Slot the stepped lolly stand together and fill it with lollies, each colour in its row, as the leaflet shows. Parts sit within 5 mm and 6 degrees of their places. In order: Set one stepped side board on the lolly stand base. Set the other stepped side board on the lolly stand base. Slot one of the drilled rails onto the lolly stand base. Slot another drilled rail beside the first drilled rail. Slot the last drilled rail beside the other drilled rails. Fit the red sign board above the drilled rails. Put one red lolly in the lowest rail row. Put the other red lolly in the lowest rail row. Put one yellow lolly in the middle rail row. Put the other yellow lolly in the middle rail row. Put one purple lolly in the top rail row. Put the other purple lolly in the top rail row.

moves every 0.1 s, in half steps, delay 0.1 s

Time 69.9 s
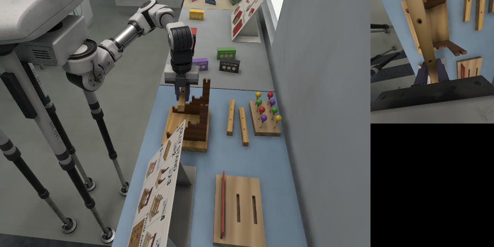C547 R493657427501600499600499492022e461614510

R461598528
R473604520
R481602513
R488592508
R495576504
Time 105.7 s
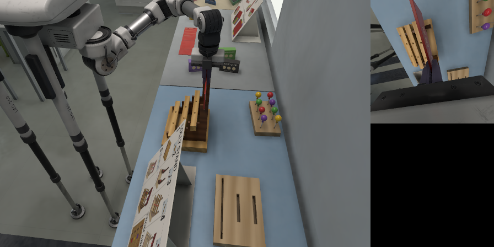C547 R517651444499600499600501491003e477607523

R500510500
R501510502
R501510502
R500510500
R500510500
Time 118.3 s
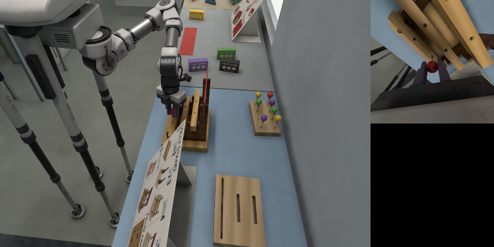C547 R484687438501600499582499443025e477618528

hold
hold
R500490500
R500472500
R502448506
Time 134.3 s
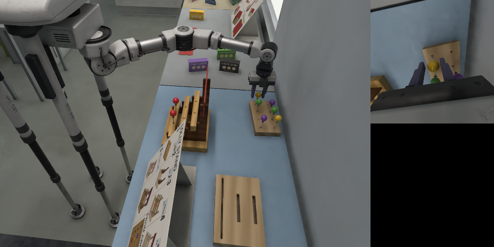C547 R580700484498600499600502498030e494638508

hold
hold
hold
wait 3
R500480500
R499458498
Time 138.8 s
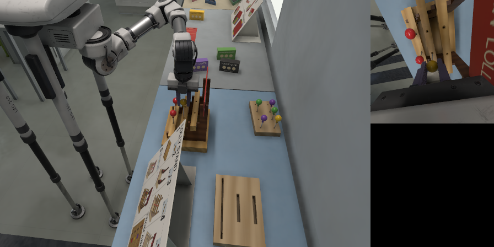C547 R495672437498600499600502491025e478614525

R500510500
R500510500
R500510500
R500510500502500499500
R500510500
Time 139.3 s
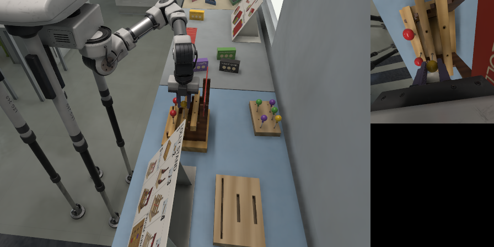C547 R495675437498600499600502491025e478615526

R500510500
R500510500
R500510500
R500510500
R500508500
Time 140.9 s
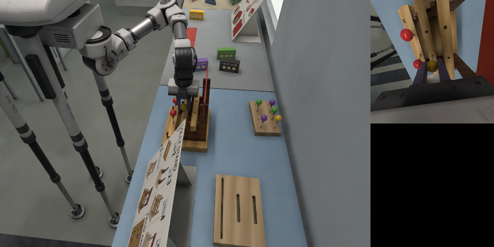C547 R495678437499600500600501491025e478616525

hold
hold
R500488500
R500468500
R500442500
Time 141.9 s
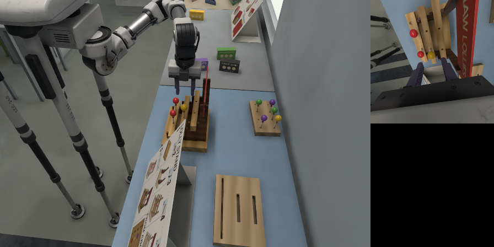C547 R498655437498600498600501492044e475607524

R582436505490490501500
R601466506487488500500
R610496508487486498500
R612518507487486498500
R611536505485486499500
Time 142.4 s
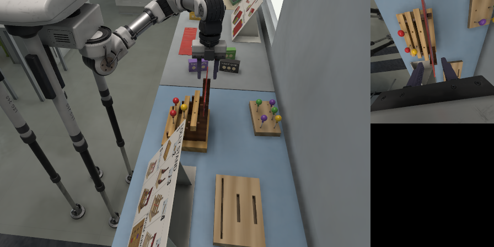C547 R520641439498599489600502501044e478606521

R609546506485484499500
R605554505482482497500
R601560505482482496500
R598566503479480494500
R596570504479478492500
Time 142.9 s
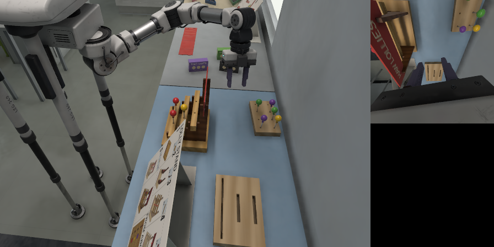C547 R547653440502597474599502515044e485618518

R596570504479476492500
R596570504479478492500
R598568503480478492500
R601566505480480492500
R599564505482480491500
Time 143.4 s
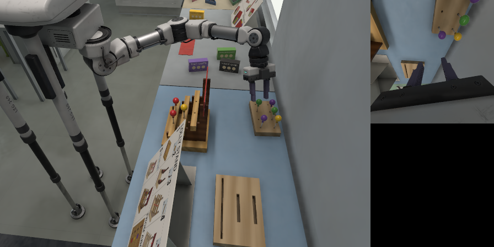C547 R572670441513590458594502534044e490633514

R597562506484482490500
R581558503487486492500
R556552503491490492500
R532540502496492495500
R513526502499496496500
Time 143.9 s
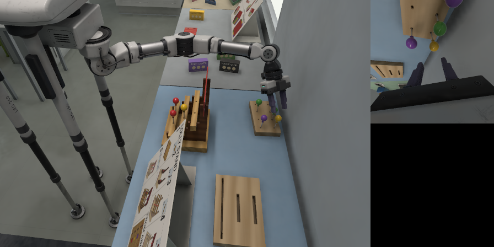C547 R594686443525583449589502546044e495644504

R504514499
hold
hold
R500502500
hold
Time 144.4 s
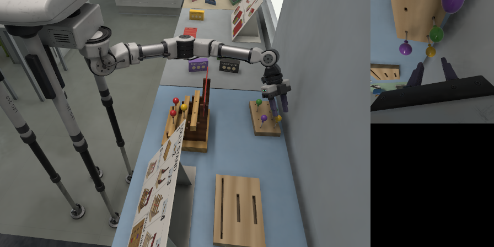C547 R596689443527582449588501548044e496646504

hold
hold
R497520499
R497540499
R498552501
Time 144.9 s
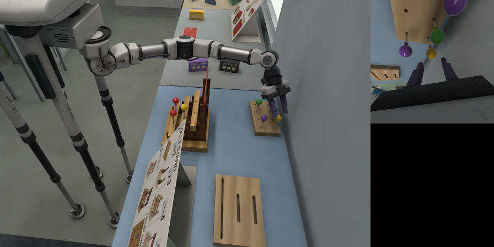C547 R595692443527582449588501548044e495647504

R501546502
R500528500
hold
R500500500
R500500500500500500460
R500500500500500500460
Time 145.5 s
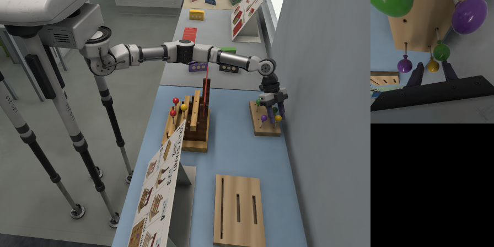C547 R595700443527582449588501548044e495652504

R500500500500500500460
hold
hold
R500500500500500500468
hold
hold
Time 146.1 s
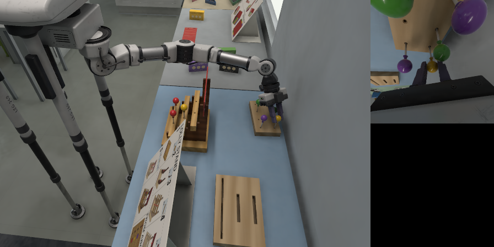C547 R595700443527582449588501548026e495652504

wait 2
Re501490502
Re503472503
Re505460503
R500500500e504456501
Re504458499
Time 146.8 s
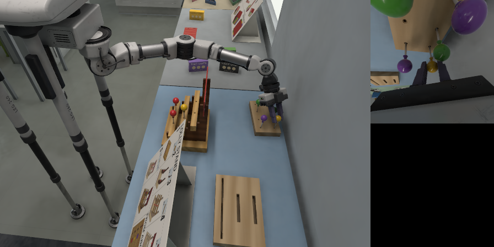C547 R595700443527582449588501548025e495647504

Re504456492
hold
Re501468491
hold
hold
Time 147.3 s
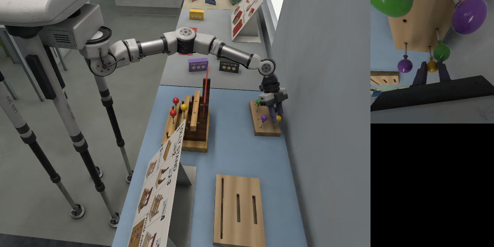C547 R595700443527582449588501548025e496639504

R500500500
hold
R500492500
R500476500
R500456500
R498438501
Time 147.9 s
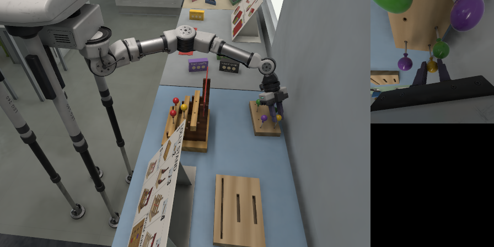C547 R595698443527582449588501548025e496636504

R490422501500504500500
R472410503500508500500
R453406505498510501500
R437412506498514501500
R425422508500518500500
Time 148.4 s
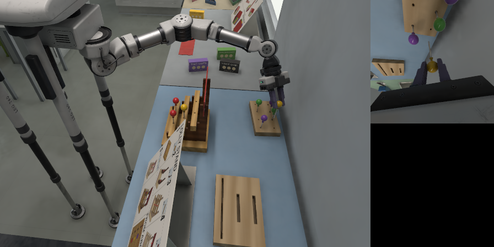C547 R590677443525582448590501544025e492625509

R417428511500522500500e458452550
R412430514499522503500
R412430514499522503500
R414430514498522501500
R416428515498522501500
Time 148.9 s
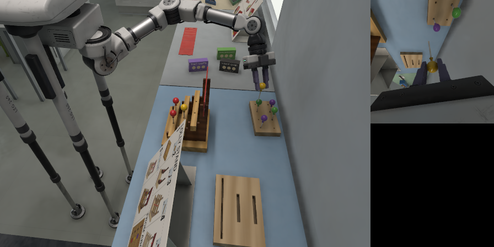C547 R569657446516582444596501528025e480613522

R415428516499520503500
R411430513499518503500
R411434511498516501500e457492535
R408436509498514501500e457498535
R406440510499514503500e458500533
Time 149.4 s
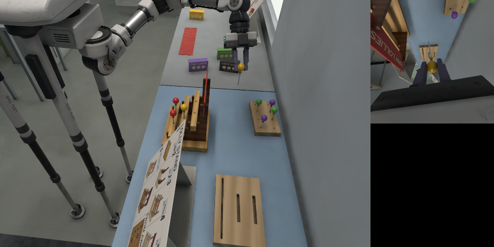C547 R546639449506581442599501512025e468607532

R403444507499514503500e463510533
R401452507498514501500e459512535
R395468507498514501500
R393490508499512503500
R399524506501512502500
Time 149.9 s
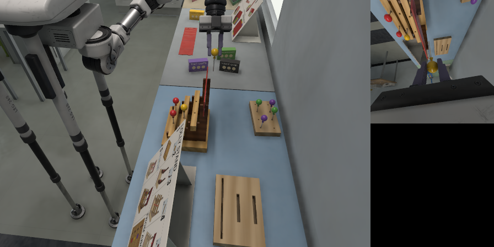C547 R523626451500581441600501501025e455608541

R415556505501510502500
R436582504499508503500
R455596504498506501500e465552528
R469604502e473550521
R479604501500502500500e480548517
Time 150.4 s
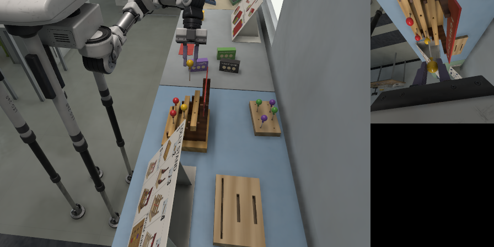C547 R500641452494580441600501492025e443618550

R488598502e487546513
R492586503e489538510
R496572501
R498554501
R500532500
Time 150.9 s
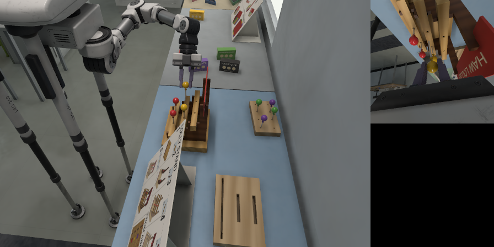C547 R497665452494580440600501491025e440629553

R500516500
R501506502
R501502502
hold
hold
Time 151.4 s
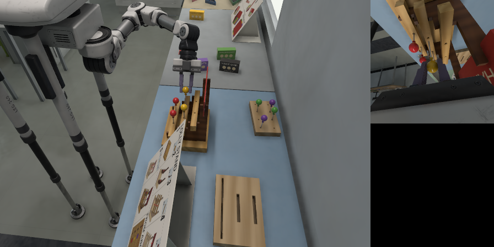C547 R497670453494580441600501491025e439631553

R500502500
R500506500
R500508500
R500510500
R500510500
R500510500
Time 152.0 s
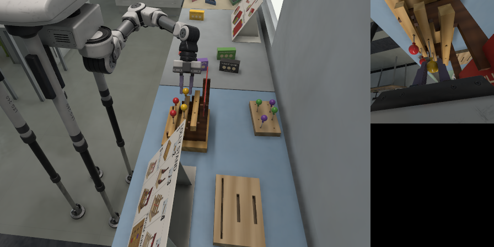C547 R497672453494580440600501491025e440632553

R500510500
R500510500
R500510500
R500510500
R500510500
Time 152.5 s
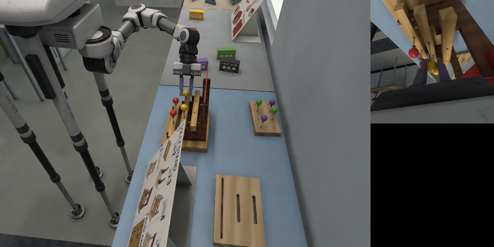C547 R497674453494580441600501491025e439633554

R500510500
R500512500
R500512500
R500508500
hold
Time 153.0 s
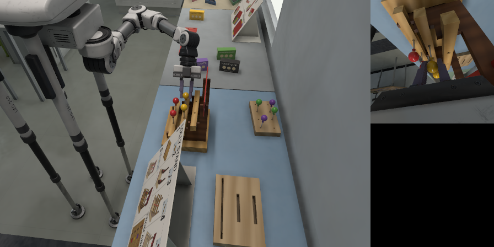C547 R497677453494580440600501491025e439635554

hold
R500504500500502500519
hold
hold
R500502500
hold
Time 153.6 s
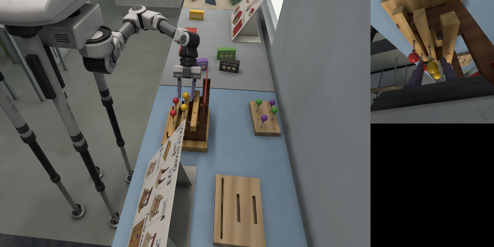C547 R497678453493580440600501490044e440635554

hold
R500492500
R500474500
R500450500
R502424499
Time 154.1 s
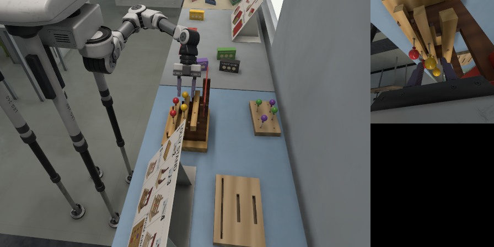C547 R497674453493580440600501490044e439634554

R506404498503504501500
R512394498506510500500
R522398497508516499500e544438473
R532412496512524498500e559438462
R542432494515530495500
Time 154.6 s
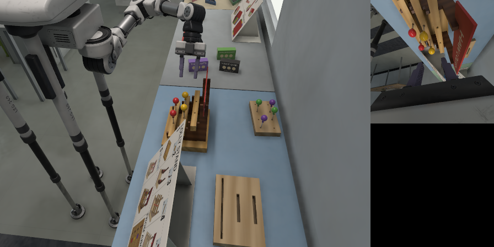C547 R500649453489583445598501482044e445622550

R547456495517534494500
R547476497517534494500
R549490496516532492500
R549500496516532491500
R552508498516532491500
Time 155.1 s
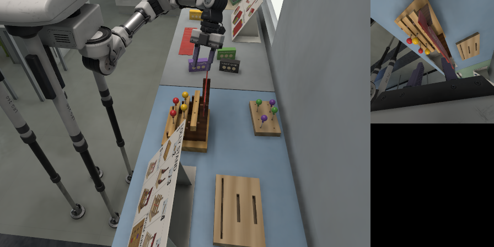C547 R513640452480591463589501454044e463612537

R554514497515532489500
R556518496515532489500
R558522496515532487500
R559528495514532485500
R564532496514532485500e533498460
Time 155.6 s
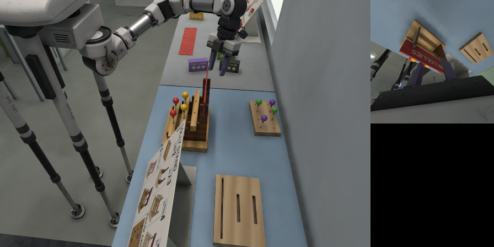C547 R527645451481596481571501430044e476611525

R568536494512532485500
R573540493511532484500
R582550492509532482500
R585554491509532482500
R581556490509532482500
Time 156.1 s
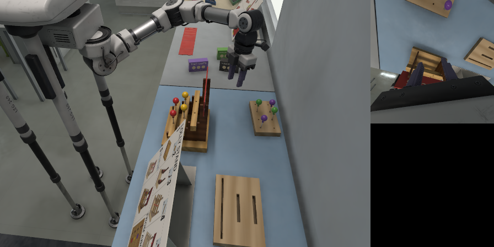C547 R547656449491599495548500412044e486613514

R573554491506532481500
R565550491504532480500
R557544494504534480500
R551538494504534480500
R544534494502532480500
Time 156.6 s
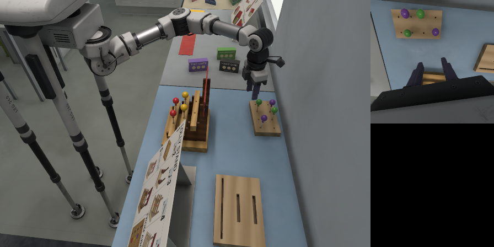C547 R563668448505600501522500403044e492619506

R542534494502532480500
R542534492500532481500
R539536491498532482500
R538538494498532482500
R534542495498532482500
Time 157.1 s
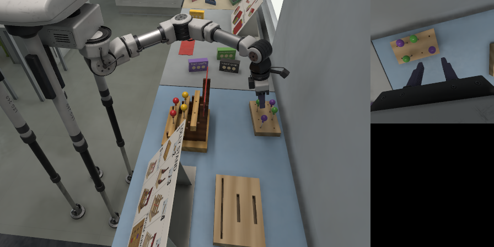C547 R575678445523597497490500401044e494625506

R530544494497528484500
R522546495496520489500
R514540497497510492500
R504528499499504496500
R500514500
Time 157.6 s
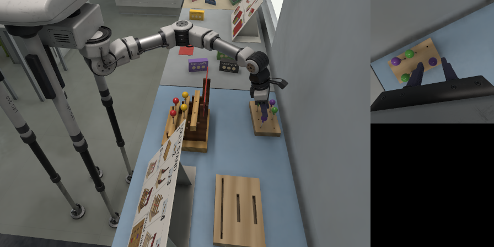C547 R581689444532594490471500404044e493633508

hold
R500502500
hold
hold
R500520500
R499540498500498500500
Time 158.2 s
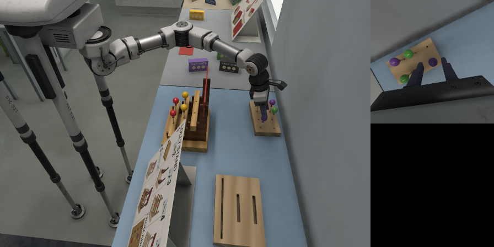C547 R581690444532594490471500404044e493634509

R499550498
R502544499
R500528500
hold
hold
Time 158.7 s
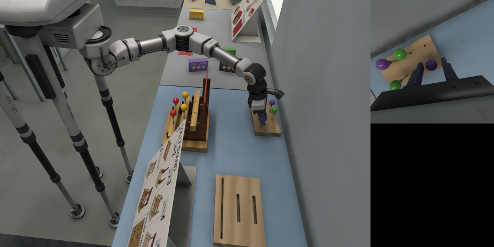C547 R580700444532594490472500404044e494639508

R501498502500500500460
R500500500500500500460
R500500500500500500460
R500500500500500500460
R500500500500500500472
hold
